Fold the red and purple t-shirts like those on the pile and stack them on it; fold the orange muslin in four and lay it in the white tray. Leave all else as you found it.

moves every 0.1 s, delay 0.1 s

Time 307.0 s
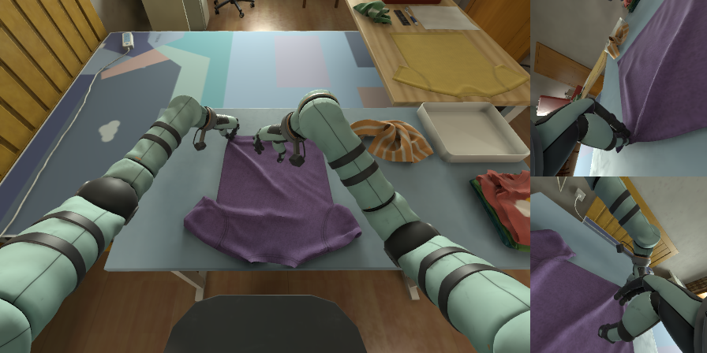C556 R499619342500600504415498553044t513511605i518567605m503567605e565605282 L472642382500597524410510458000t510467605i518462604m503458606e432591294 E500550

R467500476498500501500e494496505
R467500476498501501500e494494508
R467500477e495490511
R468501477498501500500e494487513
R468502477e491486514
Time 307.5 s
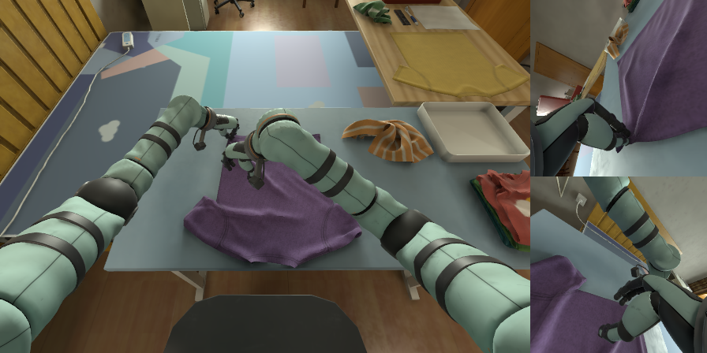C556 R480620329501600502416499554044t513511605i518567605m503567605e562601286 L472642382500597524410510458000t510467605i518462604m503458606e432591293 E500550

R468502477498501501500e489485514
R469503477e487485513
R470506478e483491507
R470509478
R469510478
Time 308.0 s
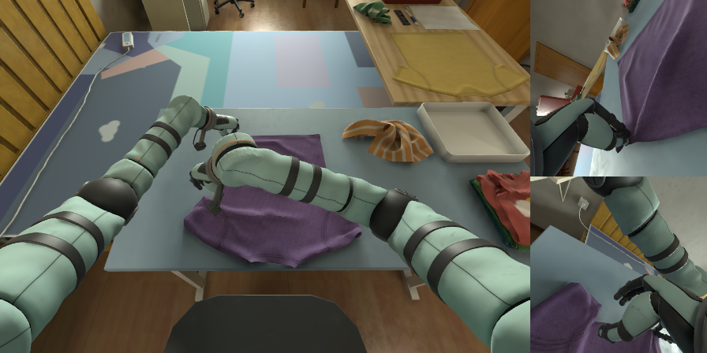C556 R463624317500600500417500555044t513511605i518567605m503567605e553596290 L472642381500597524410510458000t510467605i518462604m503458606e432591293 E500550

R472511480500501500500
R477510483
R483508487
R489505491
R495502495
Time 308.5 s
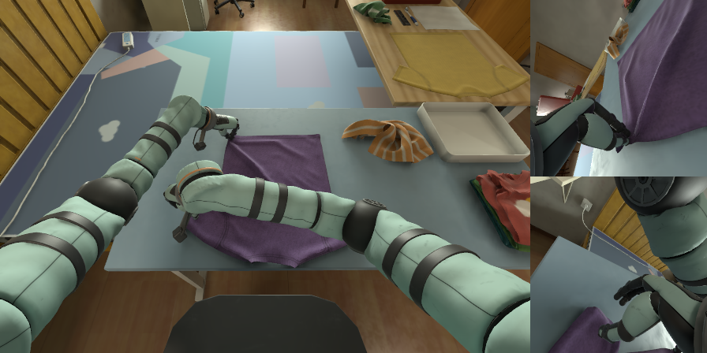C556 R451629309501600500417501556044t513511605i518567605m503567605e543598287 L472642382500597524410510458000t510467605i518462604m503458606e432591294 E500550

hold
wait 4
R502498500
hold
hold
hold
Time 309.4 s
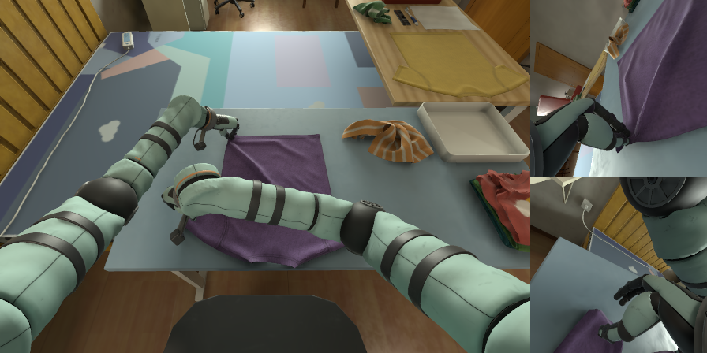C556 R451630309500600500417500556044t513511605i518567605m503567605e543598286 L472642382500597524410510458000t510467605i518462604m503458606e432591293 E500550

R500501498500499500500
R500503498500497500500
R500506498501494501500
R500508497501491501500
R499511496500490500500
R500513496500489500500
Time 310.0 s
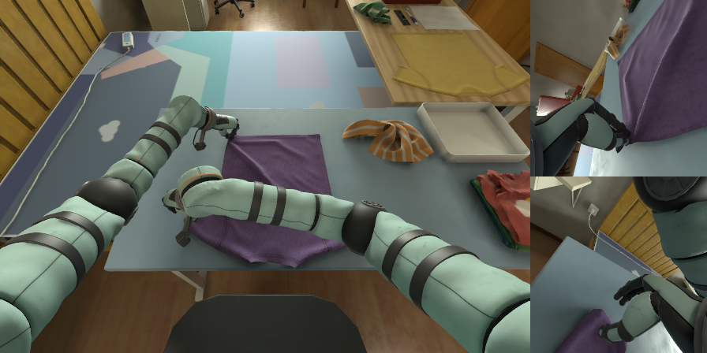C556 R451633308500600501412499547044t513511605i518567605m503567605e544598287 L472642382500597524410510458000t510467605i518462604m503458606e432591294 E500550

R500514497500490500500
R501514498500492500500
R501513498500494500500
R501511498500495500500
R500508498
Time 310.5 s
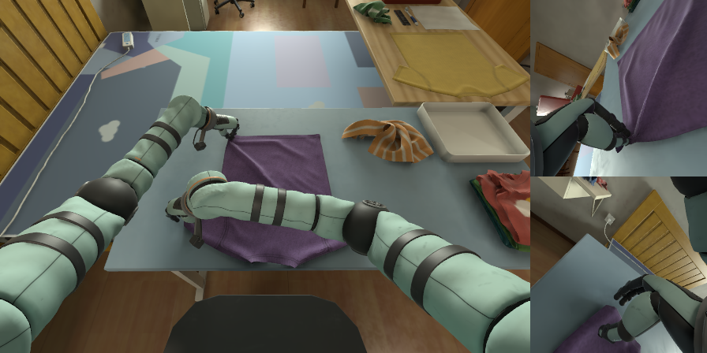C556 R450642307500600501405500532044t513511605i518567605m503567605e545599286 L472642382500597524410510458000t510467605i518462604m503458606e432591293 E500550

R501506499500498500500
R501502499
hold
hold
R501499499t500505500i500495500m500495500
R502499499
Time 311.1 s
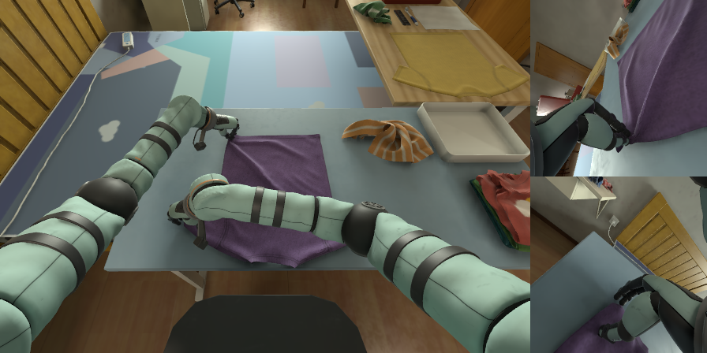C556 R450644307500600501405500530044t513511605i518567605m503567605e545599286 L472642382500597524410510458000t510467605i518462604m503458606e432591294 E500550

Rt500505500i500495500m500495500
R502498498t500505500i500494500m500495500
R502498498t500505500i500494500m500495500
R502499499t500505500i500494500m500495500
R502499499t500506500i500494500m500495500
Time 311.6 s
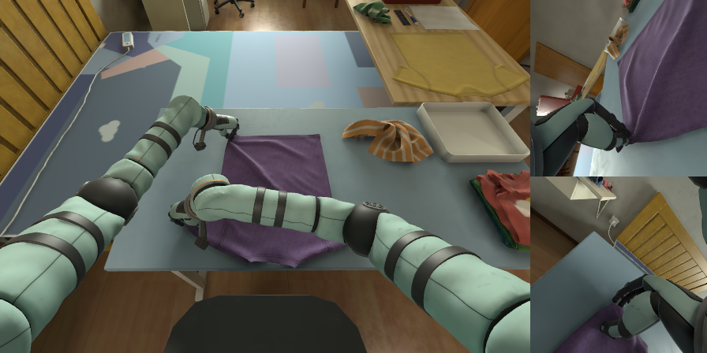C556 R451644307500600501405500530029t513518605i518558606m503559605e545599286 L472642382500597524410510458000t510467605i518462604m503458606e432591294 E500550

Rt500506500i500494500m500495500
R502499498t500506500i500494500m500495500
Rt500506500i500494500m500495500
R502499499t500507500i500494500m500495500
R502499499t500507499i500494500m500495500
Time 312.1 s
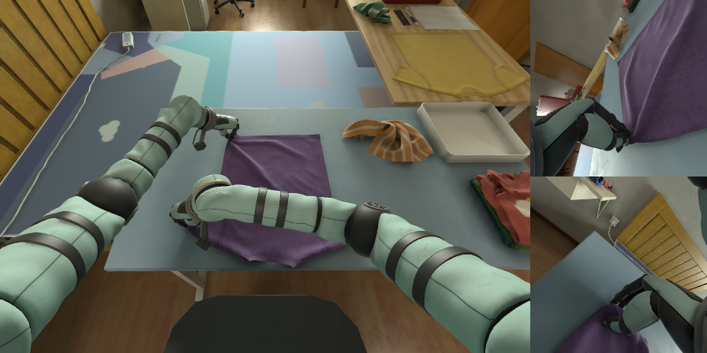C556 R452644307500600501405500530014t513525605i518550606m503552605e546599286 L472642382500597524410510458000t510467605i518462604m503458606e432591294 E500550

R502499499t500507499i500493500m500495500
R502499499t500507499i500493499m500495500
Ri500493499m500494500
Rt500506500i500493498m500494500
Rt500502499m500493499
